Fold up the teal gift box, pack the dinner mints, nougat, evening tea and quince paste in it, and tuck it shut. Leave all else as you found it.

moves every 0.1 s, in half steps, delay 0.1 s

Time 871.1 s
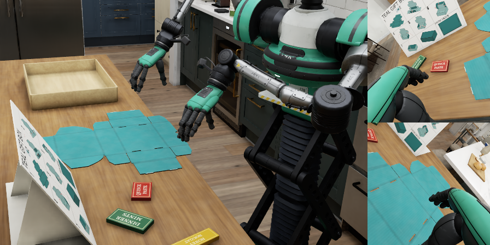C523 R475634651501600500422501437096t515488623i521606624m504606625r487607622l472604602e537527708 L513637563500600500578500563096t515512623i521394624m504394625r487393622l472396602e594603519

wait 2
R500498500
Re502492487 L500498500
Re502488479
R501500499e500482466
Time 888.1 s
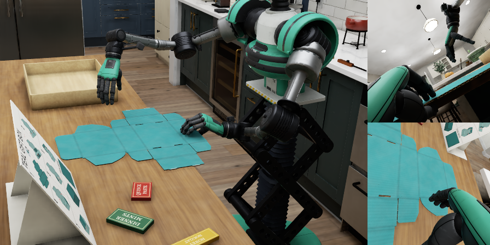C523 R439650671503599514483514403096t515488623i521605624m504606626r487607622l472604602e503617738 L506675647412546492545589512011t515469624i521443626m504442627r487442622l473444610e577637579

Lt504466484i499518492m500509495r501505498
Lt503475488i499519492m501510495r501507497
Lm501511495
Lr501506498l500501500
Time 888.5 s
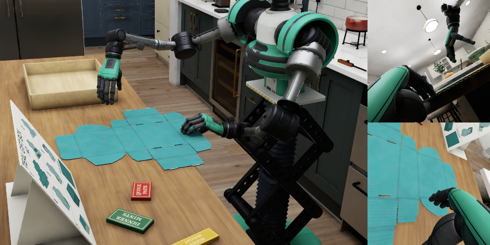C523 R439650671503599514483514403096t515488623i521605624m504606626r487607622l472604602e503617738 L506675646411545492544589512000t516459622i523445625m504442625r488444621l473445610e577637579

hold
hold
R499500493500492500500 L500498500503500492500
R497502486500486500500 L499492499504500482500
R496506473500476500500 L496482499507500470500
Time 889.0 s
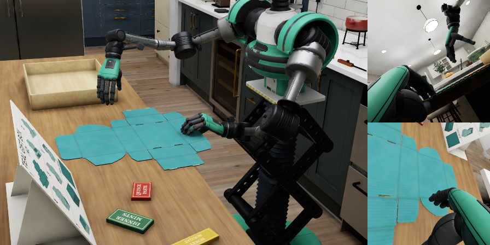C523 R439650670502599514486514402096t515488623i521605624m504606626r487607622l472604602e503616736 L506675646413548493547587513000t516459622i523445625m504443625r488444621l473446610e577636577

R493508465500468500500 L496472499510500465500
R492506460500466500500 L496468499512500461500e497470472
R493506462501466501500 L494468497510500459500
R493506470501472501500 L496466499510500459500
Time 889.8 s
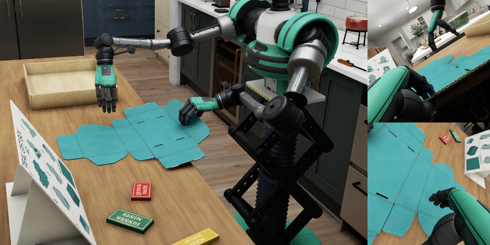C523 R436653659497599514521514403096t515488623i521605624m504606626r487607622l472604602e499608718 L505663646451587504585547523000t516459622i523445625m504444625r488446621l473446610e575625568

R500524500 L500460500509500460500t501476488i497519491m500508496r500504498
R500542500 L500466500507500468500
R500552500 L501472501504500476500
R501554501 L501484501503500486500
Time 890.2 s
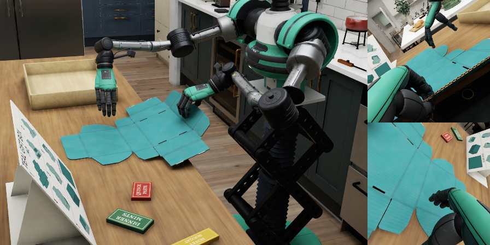C523 R436659659497599514520514403096t515488623i521605624m504606626r487607622l472604602e500611717 L506656647474596510594523525000t515459622i519445625m504444624r488447620l473446610e571620567

R500546500
R500538500
R500530500
R500522500
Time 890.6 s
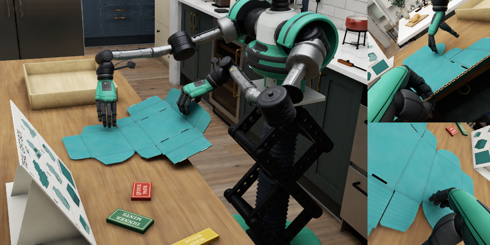C523 R436669659498599514520514403096t515488623i521605624m504606626r487607622l472604602e501613715 L506654647477597511595520525000t515459622i518445625m504444624r488447620l473446610e571620567

R500514500
R501512501
Rm499502500
R500510503503500500500
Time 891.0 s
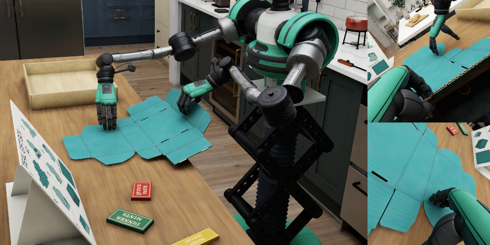C523 R436670659497599512520513403096t515488623i521605624m504605625r487607622l472604602e501613715 L506654647477597510595520525000t514459622i518445625m504444624r488447620l473446610e571620567

hold
Rm499503501 L499498499
L492488497500500494500
Rm499504501 L482472493502500490500
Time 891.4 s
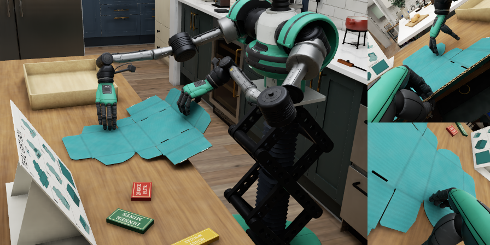C523 R436670659497599512520512403096t515488623i521605624m505605625r487607622l472604602e502613716 L506654647477597511595519525000t514459622i518445625m504444624r488447620l473446610e570619567

L465456487503500486500
Rm499504500 L452444483503500483500
L438440480503498483500
L430444477504498482500t504475488m500504498r500500501e463460508
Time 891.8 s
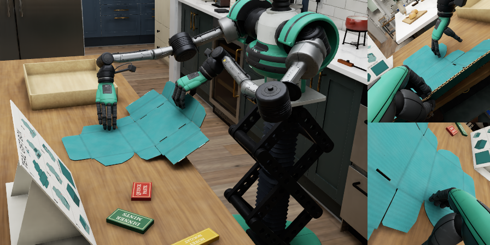C523 R436670659497599512520512403096t515488623i521605624m503606626r487607622l472604602e502613716 L500644644487598512596509525000t514460622i518446624m504447623r488449619l473446610e565614568

Rm501504500 L421452474506500480500
Rm502504500 L417460472506500480500
L415470471506500480500i501518491r500502499
L413480471506500480500
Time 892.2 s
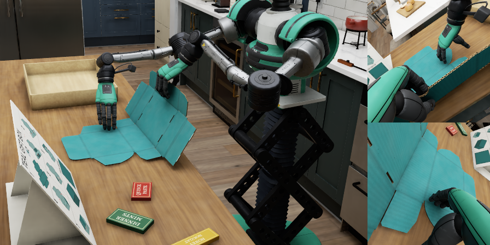C523 R436670659497599512520512403096t515488623i521605624m503606625r487607622l472604602e502613716 L485634639501599516596494526000t514459622i518446625m504447623r488448620l473446610e557607571

L411490472506500483500
Rm502504499 L411500472506500486500t500476489i495516492m501502499
L414510472503500489500
Rm502504500 L420518475503500492500
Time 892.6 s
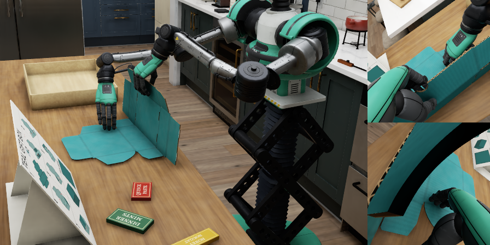C523 R436670659497599512520512403096t515488623i521605624m504607625r487607622l472604602e502613716 L468632632515597520595480526000t516458622i520445625m504447623r488449620l473446610e549603579

L437518481501500496500t503479490i501521490m500504498e474484531
L458516488500500497500
Rm501503500 L477510497
hold
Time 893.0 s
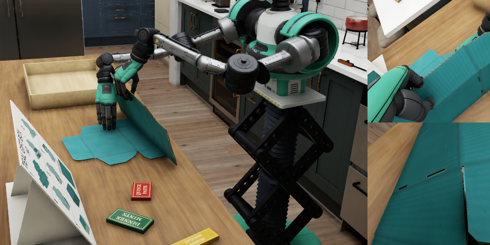C523 R436670659497599512520512403096t515488623i521605624m504607625r487607622l472604602e501613716 L457634628519596521594476526000t514457622i520445625m504446624r488448620l473446610e545600584

Rm501503500 L494506506t503480491i499521490r500503499
hold
Rm501502500 L496506507500502500500
R501508504 Li498520490m500503498r501504498
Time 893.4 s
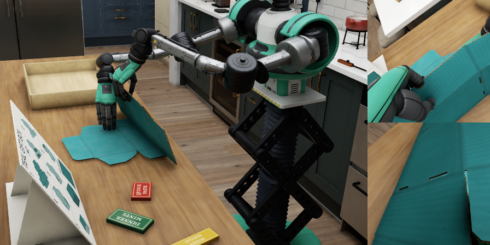C523 R436670659497599512520512403096t515488623i521605624m504607625r487607622l472604602e501613715 L456634627519596521594476526000t515458622i522445625m504447624r487449620l473446610e544600584

R497496511
R493480521
R487454535m501500501 Li501521490
R484436547501504501500m499498500
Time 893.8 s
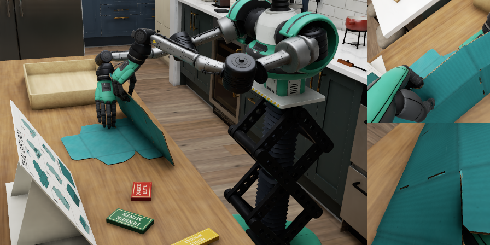C523 R435668662497599513520513403096t515488623i521605624m505609625r487607622l472604602e501613717 L456634628519596521594476525000t514457622i518445625m504446623r488449620l473446610e544600585

R485434556501510501500
R487438564501512499500m499498500e495484555
R488440568501514499500
R488440568500516500500 L497504500
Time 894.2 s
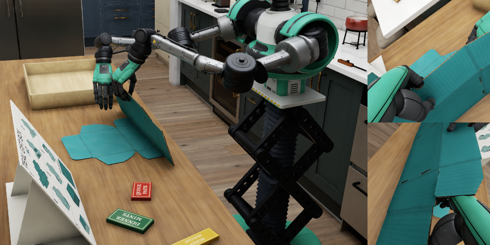C523 R432654675498599514513514402096t515488623i521605624m504607625r487607622l472604602e500610727 L456634628519596521594476525000t515457622i519445625m504446623r488449620l473446610e544600585

R491442568500518500500 L492508497t502481491m501503499r501505497
R494444571500520500500 L486512494500500497500
R499452574500522500500 L475518491501500496500
R505460576500526497500 L466524488501498493500
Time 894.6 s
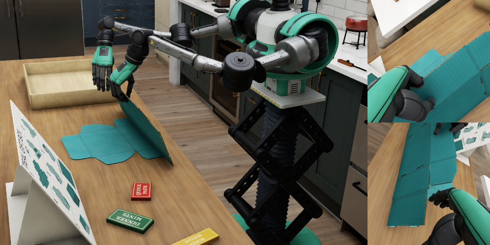C523 R430640692499599514497514401096t515488623i521605624m504606625r487607622l472604602e501608743 L453636627521595522593474525000t515457622i519445625m505446624r488449620l473446610e542600587

R508464579500528497500 L463530488501500493500
R509470575500528500500 L465532490500500494500
R509478558500522500500 L469536491500500497500
R507486538501516499500 L472536491500500497500t502482492i500521489l500501499
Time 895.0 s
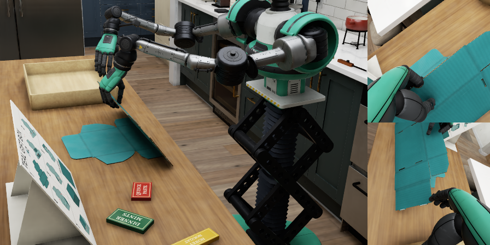C523 R432634706502599514479514403096t515488623i521606624m504606625r487607622l472604602e504609753 L446640625526594523592469524000t515457622i519445625m505446624r488449620l473446610e539598594

R501492518 L477530491
R500498506500502500500 L485522493
L493512496497498500500t501481492i498520490m500502499r501506497
hold
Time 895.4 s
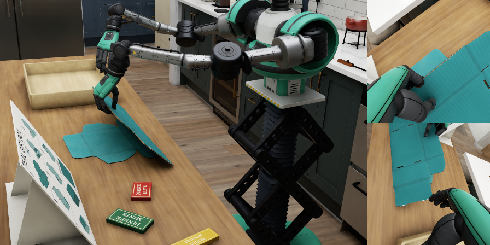C523 R433633710503599514474514404096t515488623i521606624m504606625r487607622l472604602e506609757 L442645623528593524591467524000t516458622i522445625m505446624r488449620l473447609e536596603

L499506499499500501500t500481492i497519491
Li496517492
hold
L499506501i497519491m500501500r500506496
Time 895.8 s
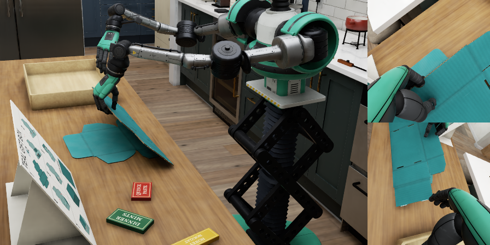C523 R433633710503599514474514404096t515488623i521606624m504606625r487607622l472604602e506608757 L442645623528593524591467524000t516458622i518445625m505446624r489449620l472447609e535596604

Li501521489l501501500
hold
Li499519490
Li497518491
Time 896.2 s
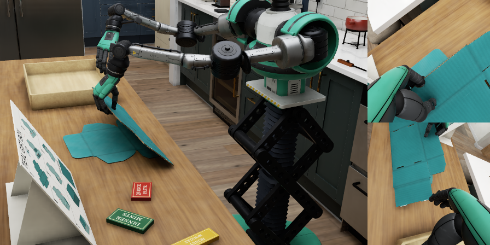C523 R433633710503599514475514404096t515488623i521606624m504606625r487607622l472604602e506608757 L442645623527593524591467524000t517458622i522446625m505446624r488449619l473447609e536596603

hold
hold
hold
L508496506497500503500
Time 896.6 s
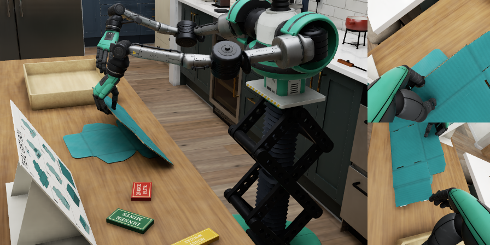C523 R433633710503599514475514404096t515488623i521606624m504606625r487607622l472604602e506608757 L442645623527593524591467524000t517458622i523446625m505446624r488449619l473447609e535596603

L521482510496500507500
L541468513496500513500
L556458518497500514500t498481492l501501499
L569458522497500514500t497481492l499500500e540512424
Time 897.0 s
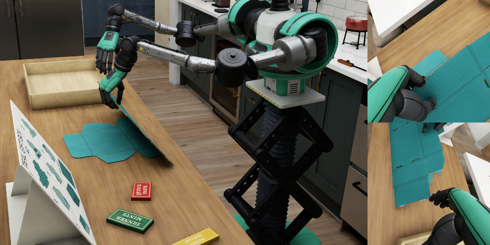C523 R432633710503599514474514404096t515488623i521606624m504606625r487607622l472604602e506609757 L450638626520595522593475525000t517458622i523446625m505446624r488449619l473448609e541600590

L575462525496500513500
L579472526497500511500
L579482529497500508500
L580492528499500504500t498478490i497519491m500502500l501501500
